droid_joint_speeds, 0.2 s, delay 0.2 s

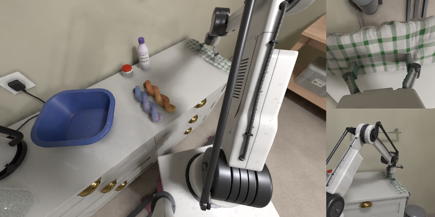R joints 21 46 126 0 90 -138, 736 -273 821, 0 0 -100, -89 -45 0, 126. Torso joints 225. Camera 46 186 1386, 51 -11 -86, -21 -98 0

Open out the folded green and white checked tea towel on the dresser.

[-0.15, -0.21, 0.20, 0.00, 0.00, 0.19, 0.00, 0.000]
